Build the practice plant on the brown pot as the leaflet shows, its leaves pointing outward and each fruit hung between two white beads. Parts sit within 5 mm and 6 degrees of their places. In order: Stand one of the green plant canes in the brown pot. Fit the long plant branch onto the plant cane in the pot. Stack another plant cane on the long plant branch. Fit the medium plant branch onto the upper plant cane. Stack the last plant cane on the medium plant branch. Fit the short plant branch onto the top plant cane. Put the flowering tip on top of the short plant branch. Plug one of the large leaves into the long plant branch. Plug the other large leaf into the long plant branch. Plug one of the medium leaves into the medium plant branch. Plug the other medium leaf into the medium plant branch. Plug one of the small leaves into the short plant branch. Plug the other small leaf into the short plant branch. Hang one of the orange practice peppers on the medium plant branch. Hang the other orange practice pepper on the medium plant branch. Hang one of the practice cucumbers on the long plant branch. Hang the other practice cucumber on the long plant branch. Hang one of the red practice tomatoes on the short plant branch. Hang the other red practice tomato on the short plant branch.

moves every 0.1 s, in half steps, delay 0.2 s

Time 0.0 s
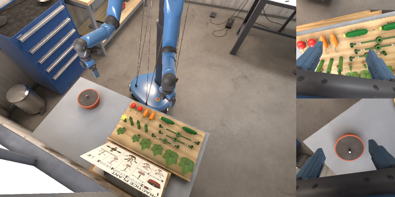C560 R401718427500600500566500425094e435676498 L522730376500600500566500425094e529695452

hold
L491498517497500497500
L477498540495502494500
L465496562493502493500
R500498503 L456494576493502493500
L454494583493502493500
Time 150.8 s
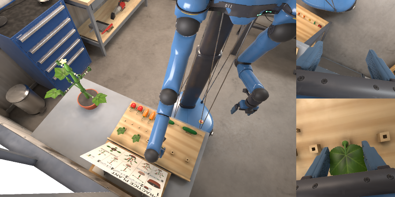C560 R511772315520590539589500455068e523690363 L645750364500600500599500489094e654712441

R483452499498514504500
R463454499498528507500
R445464499498536507500
R433476502497536506500
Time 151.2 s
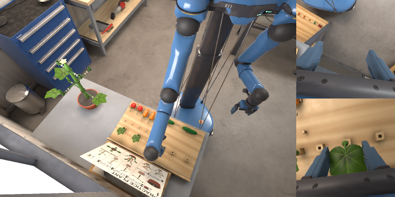C560 R508762314521591536586501448068e522694367 L645750364500600500599500489094e654712441

R429490506497536506500
R433500510498534507500
R446506512498530504500
R460510513498522504500
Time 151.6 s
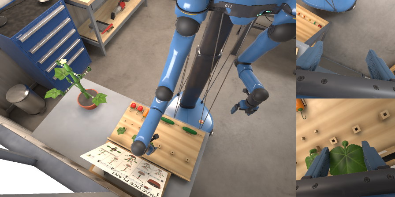C560 R494758315526593528568503427068e514692370 L645750364500600500599500489094e654712441

R478508509500512503500
R494502503
hold
hold
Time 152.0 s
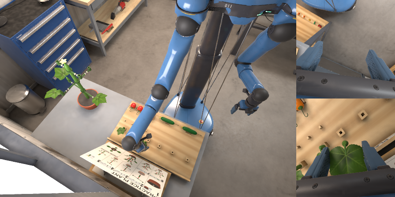C560 R486760317527593524557504418068e511692371 L645750364500600500599500489094e654712441

L500498500
R500490500e500490500 L500490500e500490500
R500472500e500474500 L500474500e500474500
R500458500e500462500 L500458500e500462500
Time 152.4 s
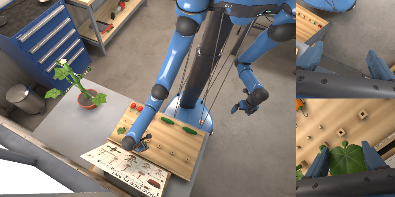C560 R486759317527593524557504418068e511692371 L645749364500600500599500489094e654711441

R501450501e501460501 L501450501e500458497
R501450501e501460501 L501450501e500458497
R501456501e500460500 L500456500e500458500
R500470500e499456499 L500470500e501458504
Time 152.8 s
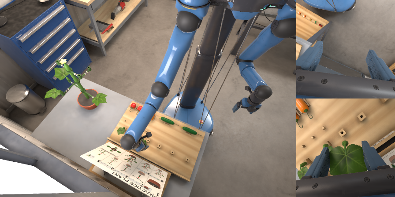C560 R486750317527593524557504418068e511683371 L645740364500600500599500489094e654703440

R500486500e497472497 L500486500e501472504
hold
hold
hold
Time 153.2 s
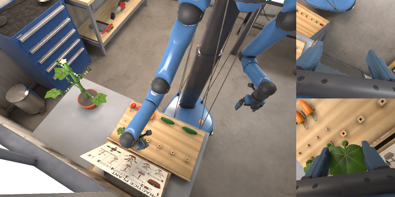C560 R487744317527593524557504418068e511677371 L645735364500600500599500489094e654697441

hold
R494496505496512498500
R487492512493524498500
R484490518492530497500 L499500501
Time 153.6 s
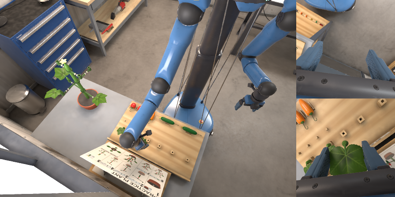C560 R487744317527593523556504417068e511678372 L645735364500600500599500489094e654697441

R482488519492532497500
R481488521492534497500
R481486521492536497500
R481484521492536497500
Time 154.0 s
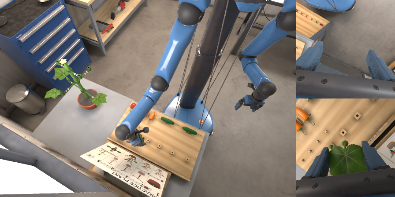C560 R483742321533594510535497407068e510683381 L645735364500600500599500489094e654697441

R479484522492536497500
R478482523492534497500
R476480525493534498500
R476480527494536497500
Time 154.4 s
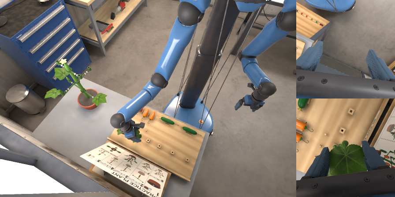C560 R478739326536593494508490401068e511688390 L645735364500600500599500489094e654697441

R476480527494536497500
R475478529493536498500
R472476529494536500500
R470476533496536498500
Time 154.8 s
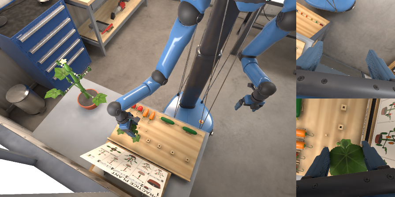C560 R473734332534592480481485403068e512692397 L645735364500600500599500489094e654697441

R469474534494536497500
R466474537494534497500
R465472538496534498500
R463472540496536498500
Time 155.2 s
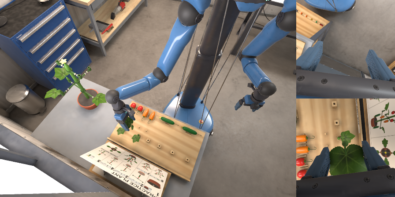C560 R466728339528590467455482413068e513694404 L645735364500600500599500489094e654697441

R460472542496536498500
R460470545494536497500
R460470548494536497500
R456470552496536498500
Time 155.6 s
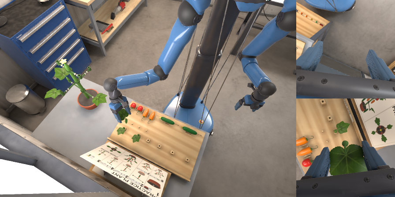C560 R457722348518589457432480429068e514695409 L645735364500600500599500489094e654697441

R453468555496536498500
R450466558496536498500
R448468559496536498500
R447468563497536497500
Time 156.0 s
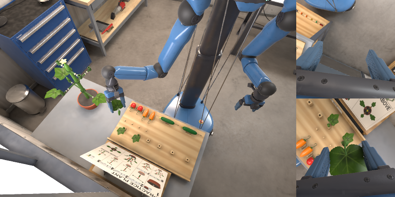C560 R447715360507586450415479451068e512696414 L645735364500600500599500489094e654697441

R444466566497536497500
R442466570497536497500
R441468574497536497500
R441468577497536497500
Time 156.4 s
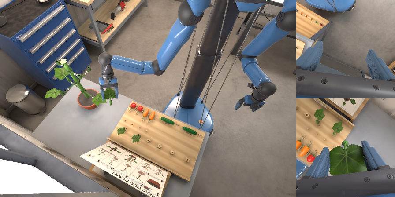C560 R435708374495585447405480477067e508694419 L645735364500600500599500489094e654697441

R440470580497536494500
R440472583499536493500
R442474584500534494500
R440476586502534493500
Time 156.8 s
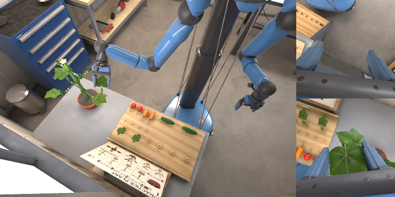C560 R422701392483584448401484505067e500691424 L645735364500600500599500489094e654697441

R442478587500534492500
R446482589502534490500
R450486587505534487500
R453490585506534486500
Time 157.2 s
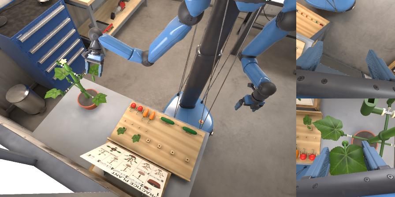C560 R409696411476585454405490530067e491685431 L645735364500600500599500489094e654697441

R459492579506530486500
R466496567506526489500
R477498552505520490500
R488504528504510493500
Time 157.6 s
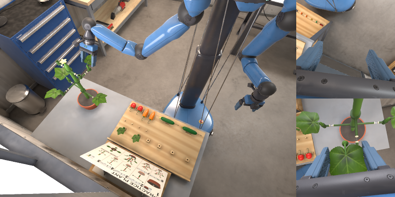C560 R399694429476590463415498552067e483677437 L645735364500600500599500489094e654697441

R497510508
R501508499
hold
hold
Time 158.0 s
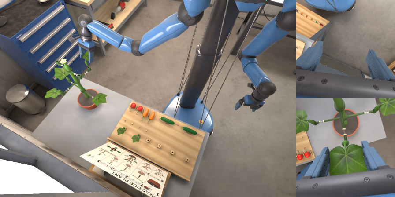C560 R397696435477591467418500558068e481676438 L645735364500600500599500489094e654697441

R500500500
hold
R500506500499498501500
R501510499497496503500
R503512500
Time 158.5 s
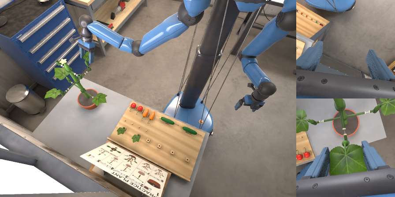C560 R397696434477591467418500557068e481676438 L645735364500600500599500489094e654697441

R501512501
R500512500
R500512500
R500518500
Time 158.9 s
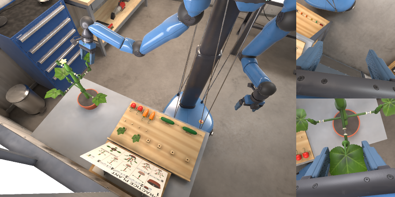C560 R397699434476591465417500556068e483677438 L645735364500600500599500489094e654697441

R503522500500502500500
R503518500
R500510500
hold
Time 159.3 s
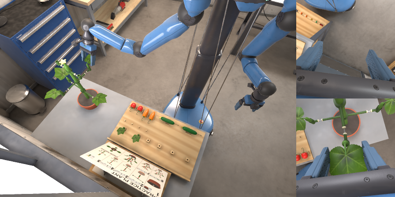C560 R397703434476591465418500557068e484678438 L645735364500600500599500489094e654697441

hold
hold
R500500500500500500510
hold
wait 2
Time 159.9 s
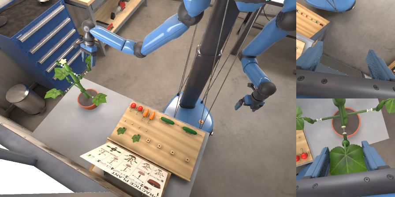C560 R397704434476591465418500557067e484678438 L645735364500600500599500489094e654697441

hold
hold
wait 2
R503490503
R505480506
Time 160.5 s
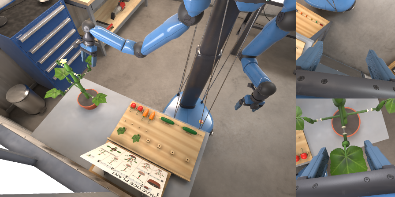C560 R397704434476591465418500557077e484678438 L645735364500600500599500489094e654697441

R508468512
R515460510
R532460487500498511500
R550472459498498521500
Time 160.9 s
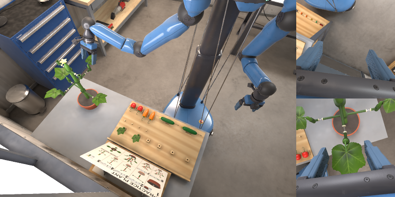C560 R399697436476591465418500557077e484678439 L645735364500600500599500489094e654697441

R560494436498496518500
R565512423499496514480
R567528422501494510500
R562536426503494506500
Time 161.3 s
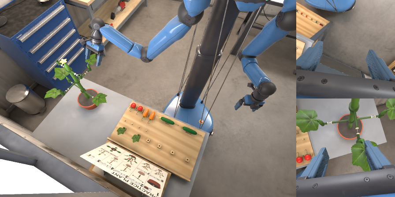C560 R411695424464586464417489555077e498689433 L645735364500600500599500489094e654697441

R561542427503494503500
R561546430501492501500
R560550433501492501500
R558552433501494501500
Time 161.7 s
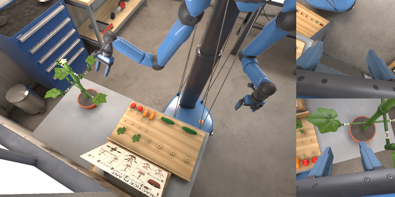C560 R425704408463586464415485551057e514697426 L645735364500600500599500489094e654697441

R556556431501494499500
R552560433503494497500
R546564432500494497500
R541568432499494496500
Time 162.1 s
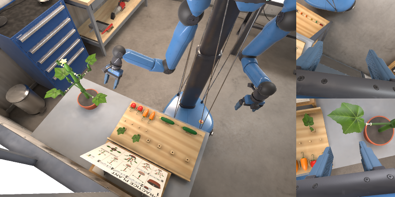C560 R437717393465587465413484546057e529700422 L645735364500600500599500489094e654697441

R535568432499494496500
R532570432499496496500
R528572430497498494500
R522572430496498493500
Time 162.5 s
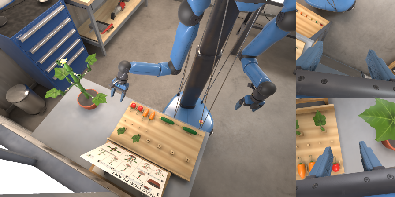C560 R445732377469588463411487543057e537701422 L645735364500600500599500489094e654697441

R517572430495498494500
R513574428493500493500
R508572430492502491500
R505568435492502494500
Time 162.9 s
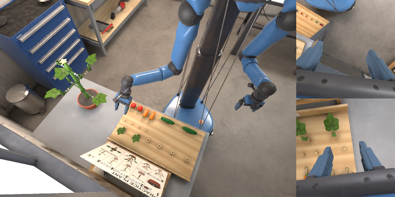C560 R450749362474588460410493543057e536701421 L645735364500600500599500489094e654697441

R503558445492504494500
R500546456493504496500
R498524477
R499506493497500500500
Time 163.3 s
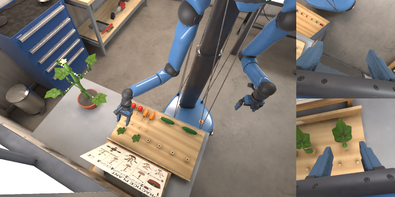C560 R451762349477587456411499545057e531701417 L645735364500600500599500489094e654697441

hold
hold
R495512494499500501500
R492528486
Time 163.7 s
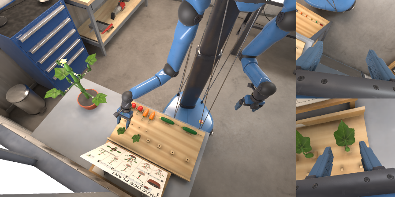C560 R450763348477586455411500545057e531700417 L645735364500600500599500489094e654697441

R492536483
R491534481
R492526486
R495516491
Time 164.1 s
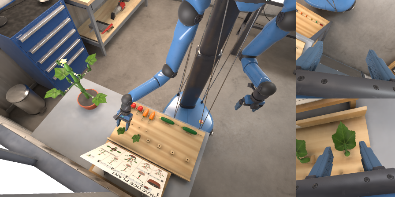C560 R449770345477586455411500545057e527700414 L645735364500600500599500489094e654697441

R499508496
hold
hold
R500498500499500501460
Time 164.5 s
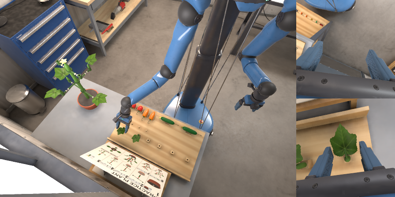C560 R448772344477586455411500545057e525699412 L645735364500600500599500489094e654697441

R500500500500500500460
R500500500500500500460
hold
hold
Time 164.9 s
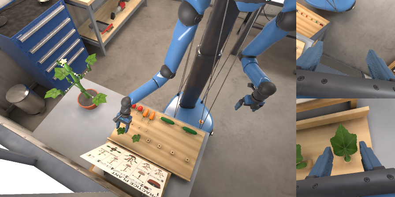C560 R448772343477586454411500545057e526699413 L645735364500600500599500489094e654697441

R501498501500500500490
R500500500500500500490
R499500501500500500490
hold
hold
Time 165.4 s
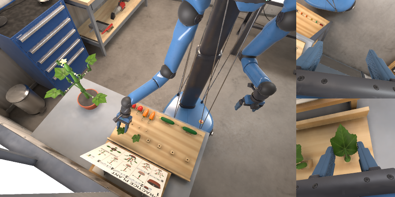C560 R448772343477586454411500545049e526699413 L645735364500600500599500489094e654697441

hold
hold
R500490500
R500480500
R500466500
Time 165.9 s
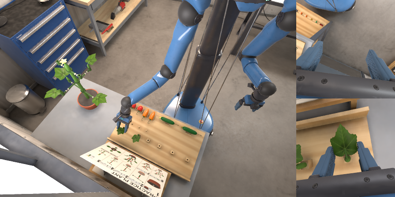C560 R448772344477586454411500545049e526699413 L645735364500600500599500489094e654697441

R500452500501498499500
R496444501506484497500
R490442501510472499500
R483442499511466500500
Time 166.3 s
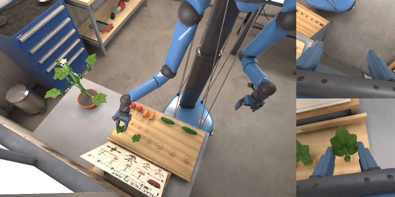C560 R448762344479587455409499541049e526699413 L645735364500600500599500489094e654697441

R477444499511464503500
R475446499511464506500
R475450499511466506500
R473450500510466507500
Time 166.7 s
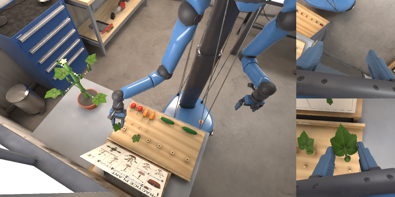C560 R443750344489590458401494515049e519697409 L645735364500600500599500489094e654697441

R473452503511464509500
R470454503511464509500
R470456503510466507500
R472456505508466509500
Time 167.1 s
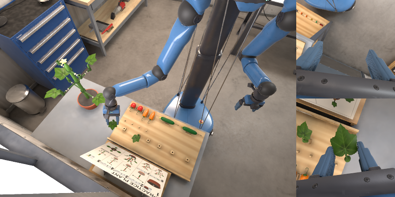C560 R437739344493593463402488487049e510693405 L645735364500600500599500489094e654697441

R472456505508466509500
R470458506508466509500
R470458506508464509500
R471458507508464509500
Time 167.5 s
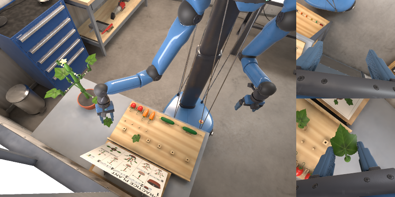C560 R430729345496595468410483461049e502688402 L645735364500600500599500489094e654697441

R470460509508466509500
R470462509508466509500
R470460509508464509500
R471462510508464509500
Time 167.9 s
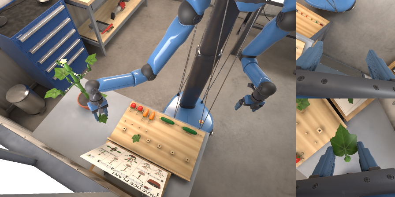C560 R424721347498596473425481437049e494683399 L645735364500600500599500489094e654697441

R473462512508466509500
R471464513507466507500
R470464512507464507500
R471464513507464507500
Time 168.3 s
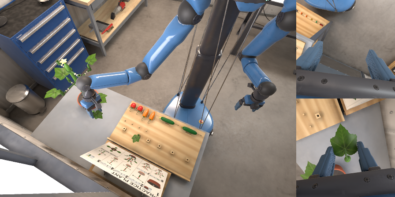C560 R417712349498598478446481418049e487677397 L645735364500600500599500489094e654697441

R471464513508466509500
R471466513510466507500
R470464514508464506500
R471464516508464506500
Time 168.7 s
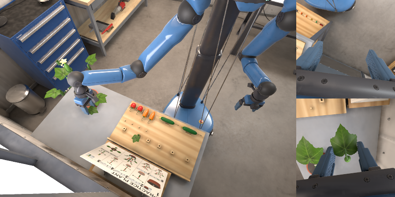C560 R411705352498599484471484406049e481670395 L645735364500600500599500489094e654697441

R472466517508464506500
R472468517508464506500
R471468519508466506500
R471468519508466506500
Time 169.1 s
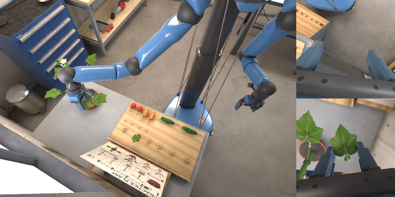C560 R405697356498599489500489401049e476663394 L645735364500600500599500489094e654697441

R472468517508464506500
R472468517507464504500
R472468520508464503500
R471468522510464505500
